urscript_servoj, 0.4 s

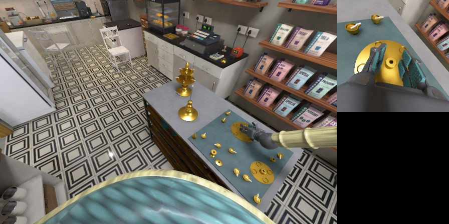R joints 111 36 19 108 -18 35 143, 808 -275 909, 75 24 -61, 30 -95 0, 42. Torso joints 799. Base. Camera 123 30 1646, 62 26 -74, 39 -92 0
servoj([1.9344, 0.6348, 0.3314, 1.8917, -0.3200, 0.6056, 2.4939])
rq_move(158)
set_torso([0.799])
set_base([0.000, 0.000, 0.0000])

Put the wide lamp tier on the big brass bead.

servoj([1.9340, 0.6369, 0.3320, 1.8919, -0.3212, 0.6044, 2.4937])
rq_move(250)
set_base([0.000, 0.000, -0.0003])
